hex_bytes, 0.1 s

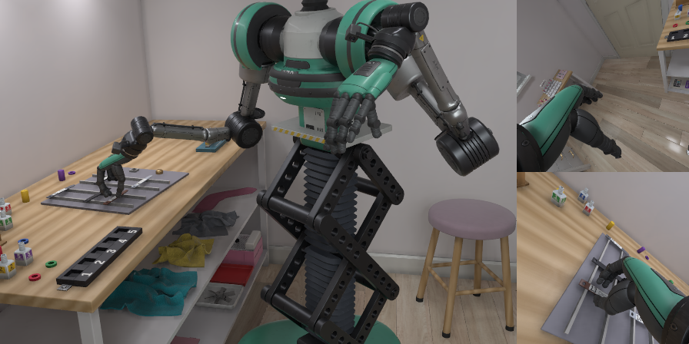R -447 538 1497, -4 100 1, -94 -4 33, 20, tips 15 29 124, 23 64 125, 7 65 126, -10 40 66, -21 39 60. L 158 243 916, 0 100 0, 79 0 62, 96, tips 15 12 123, 21 -106 124, 4 -106 125, -13 -107 122, -28 -104 102. Base. Camera 576, -1 31 95, 100 4 0

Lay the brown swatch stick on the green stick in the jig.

8057F882A800800800C95800800800800800800800800800800800800800800800800800800800800800000800800800800800800800800800800800800800800800800800800
